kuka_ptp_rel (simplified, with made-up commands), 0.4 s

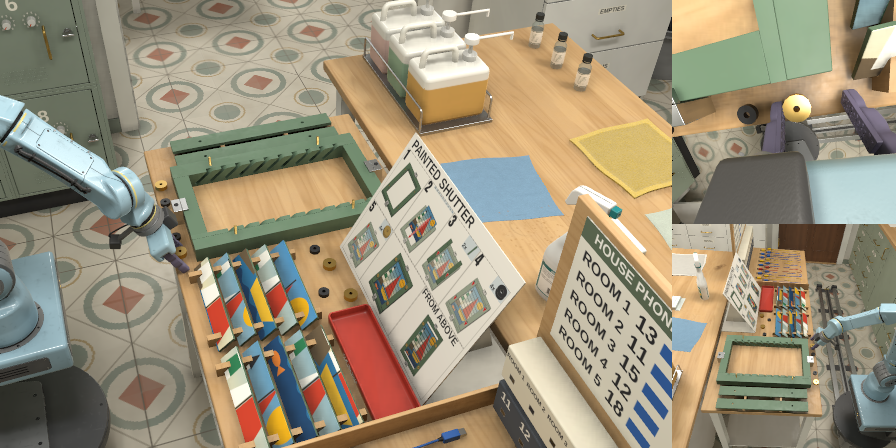R joints -6 2 -29 129 19 29 -51, 450 -125 855, 47 -1 -88, -3 -100 0, 57. Torso joints 290. Base. Camera 329 -1312 1968, 28 69 -67, 93 -36 2

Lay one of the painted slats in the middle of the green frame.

PTP_REL {A1 -0.66, A2 -1.62, A3 -0.08, A4 -1.97, A5 -5.42, A6 3.25, A7 3.82}
